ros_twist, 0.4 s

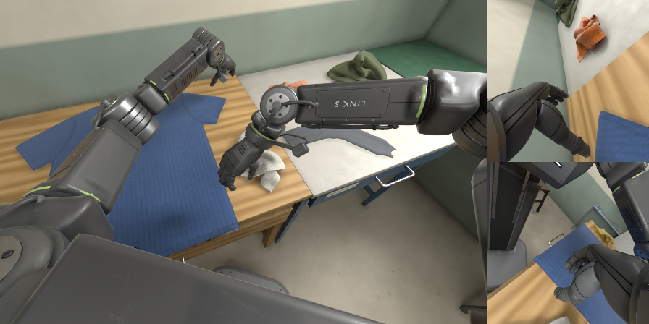R 342 79 241, 0 0 -100, -71 70 -1, 35, tips 13 15 104, 18 63 105, 3 63 105, -10 64 102, -23 65 92. L 749 260 245, 23 40 -89, -87 50 0, 81, tips 13 11 103, 18 -89 104, 3 -90 105, -11 -90 102, -23 -88 86. Base. Head 14 54. Camera 125 19 639, 56 14 -82, 25 -97 0

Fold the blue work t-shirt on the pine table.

right_twist: {linear: {x: -0.048, y: 0.025, z: -0.043}, angular: {x: 0.00, y: 0.00, z: -0.05}}
right_gripper: {position: 0.020}
right_thumb: {thumb_x: 0.001, thumb_y: 0.024, thumb_z: -0.004}
right_index: {index_x: 0.000, index_y: -0.011, index_z: 0.000}
right_middle: {middle_x: -0.001, middle_y: -0.006, middle_z: -0.001}
right_ring: {ring_x: 0.000, ring_y: -0.009, ring_z: 0.000}
right_little: {little_x: 0.000, little_y: -0.006, little_z: 0.000}
left_twist: {linear: {x: -0.002, y: 0.015, z: -0.044}, angular: {x: -0.04, y: -0.04, z: -0.05}}
left_gripper: {position: 0.055}
left_thumb: {thumb_x: 0.000, thumb_y: -0.048, thumb_z: 0.003}
left_index: {index_x: -0.001, index_y: 0.046, index_z: 0.004}
left_middle: {middle_x: 0.000, middle_y: 0.035, middle_z: 0.000}
left_ring: {ring_x: 0.000, ring_y: 0.039, ring_z: 0.000}
left_little: {little_x: 0.000, little_y: 0.021, little_z: 0.010}
cmd_vel: {linear: {x: 0.000, y: 0.000}, angular: {z: 0.000}}
head: {pan: 0.00, tilt: 0.00}
